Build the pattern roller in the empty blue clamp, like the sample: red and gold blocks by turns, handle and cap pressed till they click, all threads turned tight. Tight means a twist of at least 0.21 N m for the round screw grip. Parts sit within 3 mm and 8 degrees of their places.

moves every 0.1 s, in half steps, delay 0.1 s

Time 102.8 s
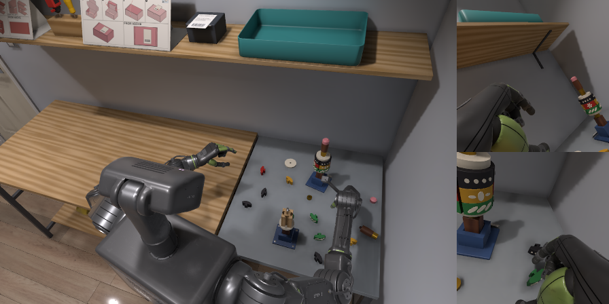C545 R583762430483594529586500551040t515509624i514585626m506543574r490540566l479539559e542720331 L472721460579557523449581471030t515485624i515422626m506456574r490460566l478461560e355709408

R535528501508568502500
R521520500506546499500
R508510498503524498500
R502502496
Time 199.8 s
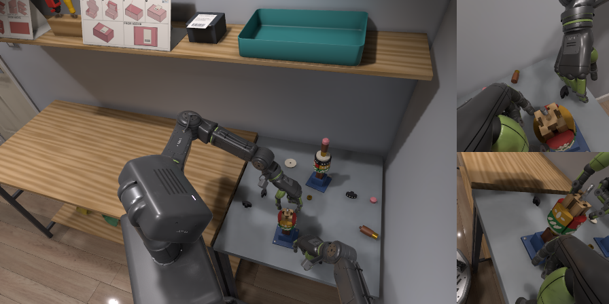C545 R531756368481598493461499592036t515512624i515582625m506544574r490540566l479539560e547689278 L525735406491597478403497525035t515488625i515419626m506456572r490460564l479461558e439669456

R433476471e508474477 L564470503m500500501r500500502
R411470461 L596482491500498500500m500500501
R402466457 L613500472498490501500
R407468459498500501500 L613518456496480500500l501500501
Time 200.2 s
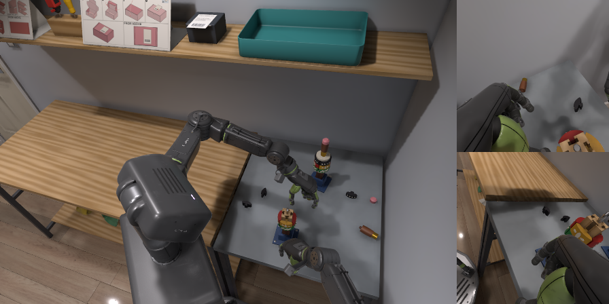C545 R514751361481598493461499592036t515512624i515582625m506544574r490540566l479539560e548683272 L544732405491597477403497522040t515491625i515416626m506457574r490460566l478461559e456669452

R427472468 L606530439490462499500e596518454
R449480479 L594534428485448497500e590520448
R472490488 L581534419484446496500
L566534418485452495500
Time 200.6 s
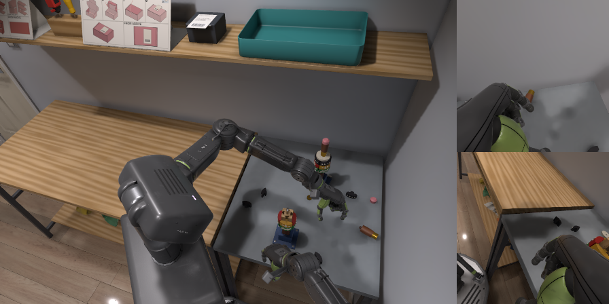C545 R502747356481598493461500592036t515512624i515582625m506544574r490540566l479539560e549681270 L565739390501594467401498490040t515491625i515415626m506457574r490460566l479461560e475674441

L547526434491470496500
L529516454
L512508477
hold
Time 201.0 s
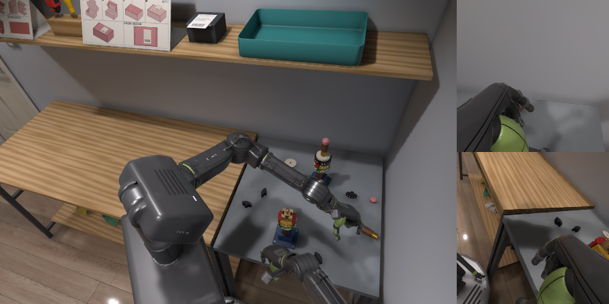C545 R503747356481598492461500592036t515512624i515582625m506544574r490540566l479539560e549681270 L573743380507593464403499477040t515491625i515415626m506457574r490460566l479461560e483680433

hold
hold
hold
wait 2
R498500501
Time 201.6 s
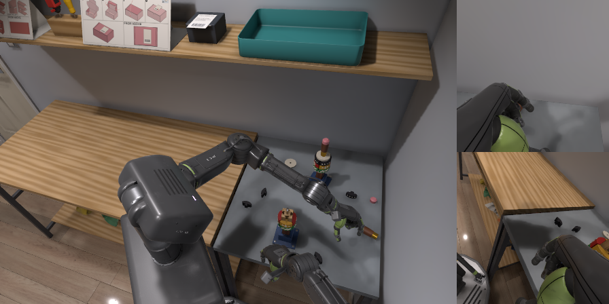C545 R502747356481598492461500592036t515512624i515582625m506544574r490540566l479539560e549681270 L573743380507593464403499477040t515491625i515415626m506457574r490460566l479461560e483680433

hold
hold
hold
Re496514493
R497498499e485546486
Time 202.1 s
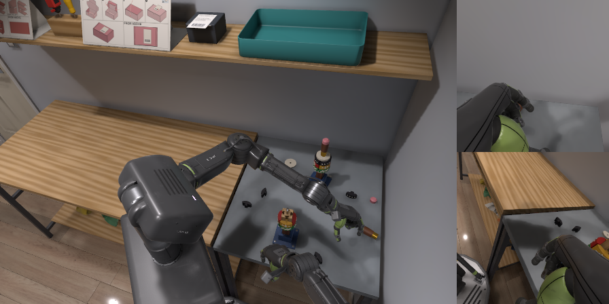C545 R502747356481598492461500592036t515512624i515582625m506544574r490540566l479539560e548683270 L573743380507593464403499477040t515491625i515415626m506457574r490460566l479461560e483680433

Re475570480
Re468578481
Re463578484
Re459574489
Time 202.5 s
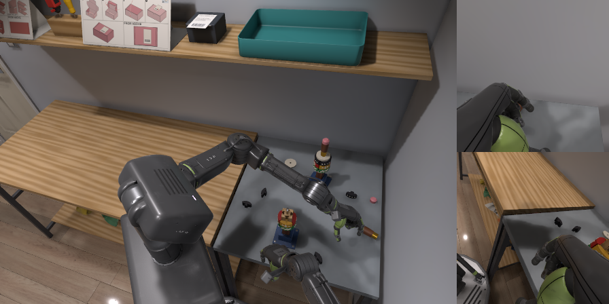C545 R502747356481598492461500592036t515512624i515582625m506544574r490540566l479539560e542698266 L573744380507593464403499477040t515491625i515415626m506457574r490460566l479461560e483680433

Re456572495
Re452572500
Re446570506
Re441568510 L499496498
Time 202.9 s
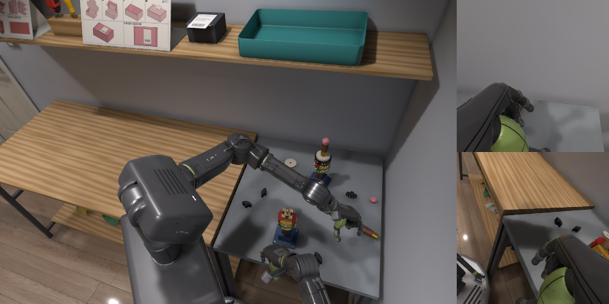C545 R502747356481598492462500592036t515512624i515582625m506544574r490540566l479539560e531714265 L573744380507593464403499477040t515491625i515415626m506457574r490460566l479461560e483680433

R498498501e438566517
Re434562522
Re431556528
Re428552532
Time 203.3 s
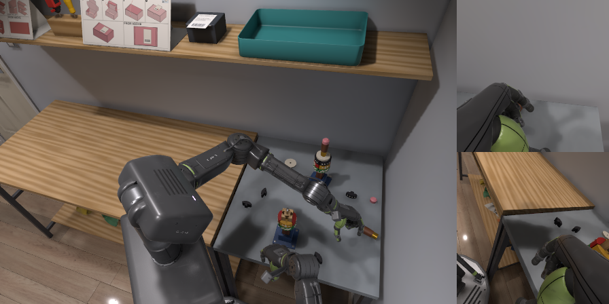C545 R502747356480598493462499592036t515512624i515582625m506544574r490540566l479539560e517727269 L573743380507593464403499477040t515491625i515415626m506457574r490460566l479461560e483680433

Re425548538
Re424542544
Re441528538
hold
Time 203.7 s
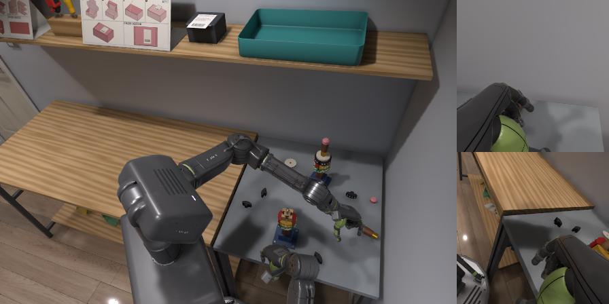C545 R502747356480598493462499592036t515512624i515582625m506544574r490540566l479539560e501736277 L573743380507593464403499477040t515491625i515415626m506457574r490460566l479461560e483680433

hold
hold
B500500502
B500500508
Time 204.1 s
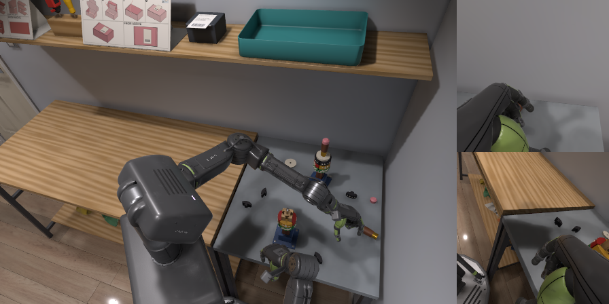C545 R502747356481598492461500592036t515512624i515582625m506544574r490540566l479539560e501736278 L573743380507593464403499477040t515491625i515415626m506457574r490460566l479461560e483680433

B500500518
B500500530
B500500541
B500500550
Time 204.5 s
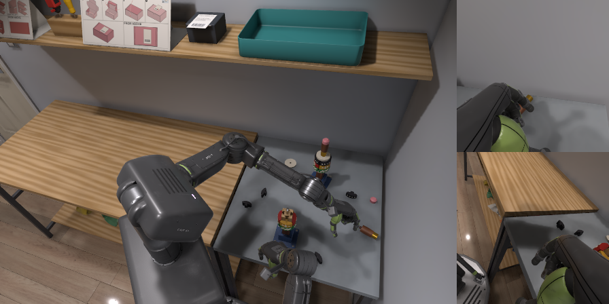C545 R500747360481598491455500589036t515512624i515582625m506544574r490540566l479539560e504736283 L569743388510593464404499471040t515491625i515415626m506457574r490460566l479461560e473680436

B500500558
B500501565
B501501571
B501500575
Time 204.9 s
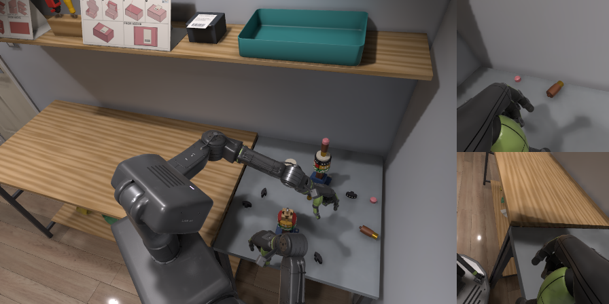C545 R491747372484598487438500578036t515512624i515582625m506544574r490540566l479539560e511736296 L552743414517593467413499451040t515491625i515415626m506457574r490460566l479461560e451680441

R499498498 B500500578
B500500579
R498496497502500499500 B500500579
B500500577
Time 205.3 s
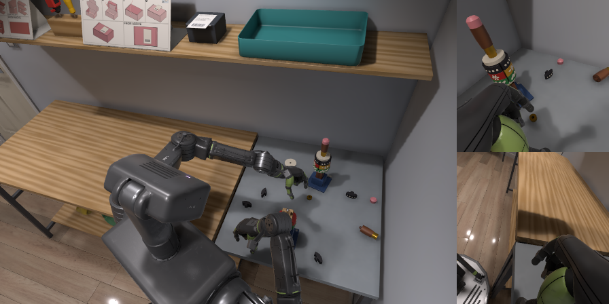C545 R480747381487598484423500564036t515512624i515582625m506544574r490540566l479539560e515736313 L531743435524593471425499434040t515491625i515415626m506457574r490460566l479461560e423680440

B500501573
B500501567
B500500561
B500500553
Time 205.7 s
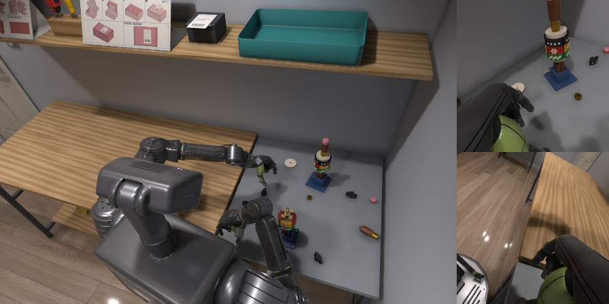C545 R466747388491598482411500546036t515512624i515582625m506544574r490540566l479539560e516736329 L505743452529593477440499420040t515491625i515415626m506457574r490460566l479461560e399680434

B500500544
B500500534
B500500524
B500500512
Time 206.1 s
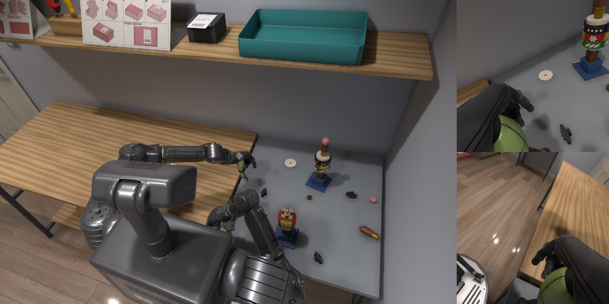C545 R458747391493598481406500534036t515512624i515582625m506544574r490540566l479539560e515736337 L489743459532593481451499413040t515491625i515415626m506457574r490460566l479461560e387680428

hold
hold
R518486499e526490508 B500500500
R539472503e548480516
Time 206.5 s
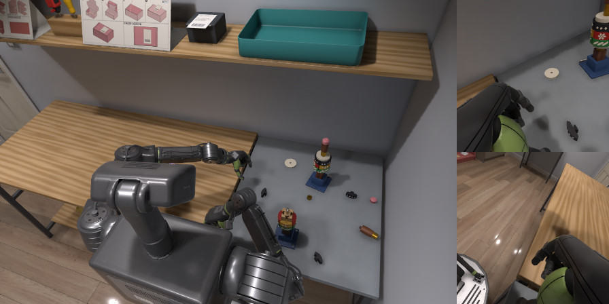C545 R457747391493598481406500533036t515512624i515582625m506544574r490540566l479539560e517736338 L487743459532593481452499412040t515491625i515415626m506457574r490460566l479461560e387680428

R564460519e559472526
R583452536e572456537
R595452554e570448543
R598458566e571438544 L501500497
